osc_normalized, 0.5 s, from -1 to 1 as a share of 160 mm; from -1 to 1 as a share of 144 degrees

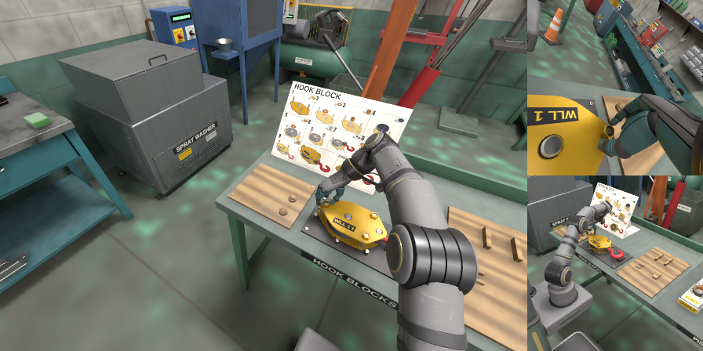R 472 270 64, 0 1 -100, -62 78 1, 16, tips 13 19 104, 12 60 106, 5 37 62. Base. Camera 10 203 589, 61 38 -70, 53 -85 0

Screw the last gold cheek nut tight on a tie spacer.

[-0.005, -0.006, 0.000, 0.000, 0.000, -0.009, 0.83, -0.001, 0.029, 0.000, 0.004, -0.054, 0.001, 0.000, 0.000, 0.000, 0.000, 0.000, 0.000]
